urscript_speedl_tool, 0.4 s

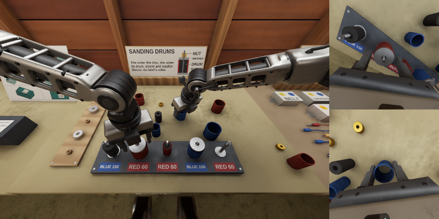R 76 391 343, -13 97 22, 87 0 50, 48. L -89 333 162, 0 100 0, 92 0 38, 67. Base. Head 0 47. Camera 1260, 0 73 68, 100 0 0

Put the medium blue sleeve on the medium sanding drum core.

speedl(in_tool([0.000, 0.000, 0.001, 0.00, 0.00, 0.00]), a=5) # right
rq_move(159) # right
speedl(in_tool([0.003, -0.001, -0.020, 0.00, 0.00, 0.00]), a=5) # left
rq_move(99) # left
set_base([0.000, 0.000, 0.000])
set_head([0.00, 0.00])
